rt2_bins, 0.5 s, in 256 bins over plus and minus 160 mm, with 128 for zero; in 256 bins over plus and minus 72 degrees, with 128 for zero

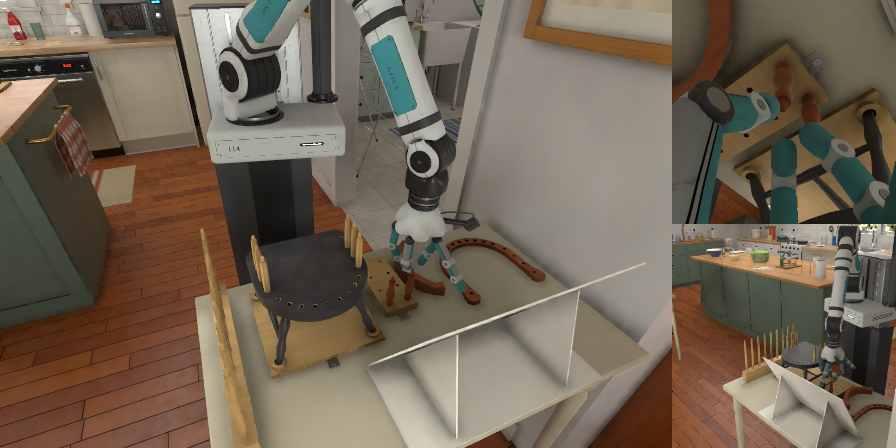R 425 323 136, 0 0 -100, 22 -98 0, 21, tips 0 -19 146, 113 -37 129, 11 15 147, -11 15 147, -112 -36 130. Base. Camera 996 66 662, -81 12 -58, 15 99 0

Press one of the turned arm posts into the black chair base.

0 128 128 112 128 128 128 221 128 128 128 128 128 128 128 128 128 128 128 128 128 128 128 128 128 128
